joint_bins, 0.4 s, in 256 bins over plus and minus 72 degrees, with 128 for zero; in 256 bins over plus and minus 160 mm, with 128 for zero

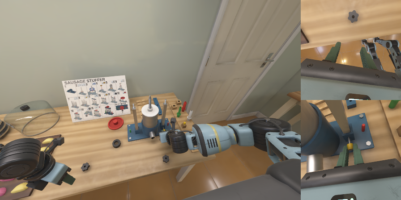R joints 84 44 -100 115 10 -70 94, 510 -181 797, 71 0 -71, 0 -100 0, 14. L joints 126 65 -125 133 79 -70 45, 347 290 875, -1 0 -100, -39 -92 0, 54. Torso joints 440. Base. Head -12 40. Camera 177 -18 1362, 75 -16 -64, -21 -98 0

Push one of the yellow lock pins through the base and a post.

129 127 129 125 130 130 126 0 128 128 128 128 128 128 128 126 128 128 128 128 128 128
